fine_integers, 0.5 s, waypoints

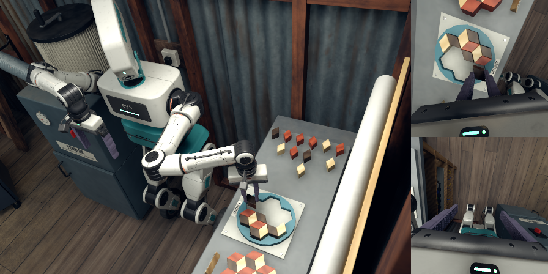R 370 42 1175, 0 0 -100, 0 -100 0, 128. L 233 557 961, -1 0 -100, 45 -90 -1, 30. Base. Camera 877 923 2073, -55 -43 -71, -47 87 -16
36993,4182,117463,-31402,0,-13,12800,23287,55748,96087,-30524,-7175,105,2966,0,0,0

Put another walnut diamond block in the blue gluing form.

37002,4211,117442,-31398,1,-15,12800,23563,55629,95921,-30383,-8071,-51,2066,2,0,0
